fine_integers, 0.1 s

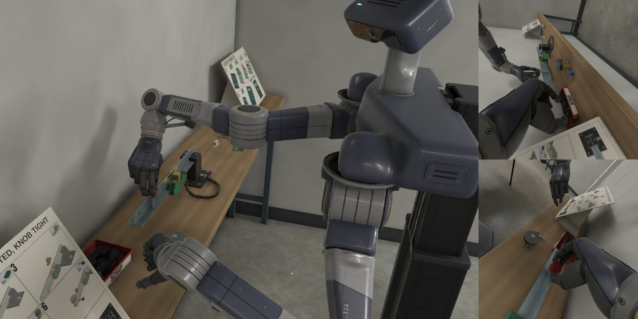R 594 -41 137, 0 0 -100, -12 99 0, 19, tips 15 31 124, 24 65 125, 6 64 125, -10 40 63, -21 39 57. L 468 247 113, 71 1 -71, -4 100 -2, 20, tips 15 -22 124, 15 -71 125, 7 -44 74, -10 -40 66, -21 -39 59. Base. Camera 133 861 721, 21 -87 -44, -96 -26 5
59377,-4065,13684,1929,-31347,-47,1870,1464,3068,12425,2429,6514,12505,598,6361,12506,-976,4009,6325,-2083,3929,5681,46802,24679,11304,-539,23539,-103,2042,1511,-2218,12419,1496,-7138,12495,655,-4382,7394,-1005,-4033,6599,-2105,-3931,5942,0,0,0

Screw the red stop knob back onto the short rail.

59303,-3811,13634,-4713,-31056,-8,357,1735,5001,11796,2204,5517,12223,540,5452,12130,-979,4015,6092,-2060,3988,5466,46779,24727,11304,-546,23534,-113,2037,1525,-2311,12423,1480,-7179,12539,651,-4389,7412,-1008,-4032,6611,-2075,-3928,5937,3,2,1
